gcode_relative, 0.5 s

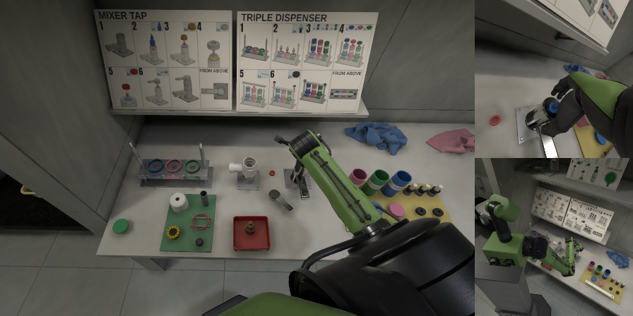R 458 -455 119, 0 0 -100, 41 -91 0, 68, tips 15 5 125, 24 88 125, 6 88 125, -10 41 66. Base. Head -25 53. Camera 117 -32 787, 55 -25 -80, -42 -91 0

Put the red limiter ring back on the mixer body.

G91 G1 X3.4 Y2.6 Z35.5 A-0.8 B0.3 C-2.8 S67.9
